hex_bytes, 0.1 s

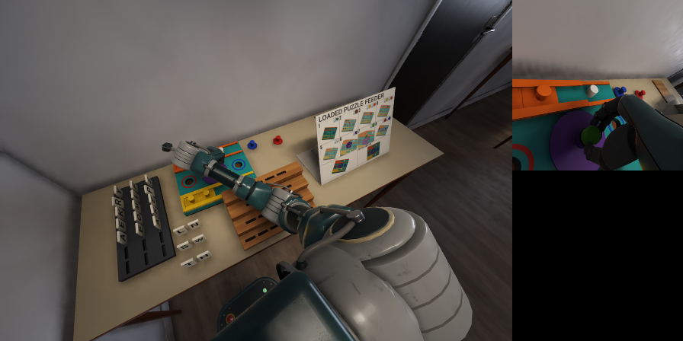R -178 614 456, 0 100 0, 39 0 92, 27, tips 17 27 124, 24 69 125, 7 69 125, -9 41 57, -22 40 52. Base. Head -35 54. Camera 693, 0 82 58, 100 0 0

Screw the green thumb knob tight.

803805802802806594AB17FD7D680180381E8028008118027FA7F980D800800800800800800800800
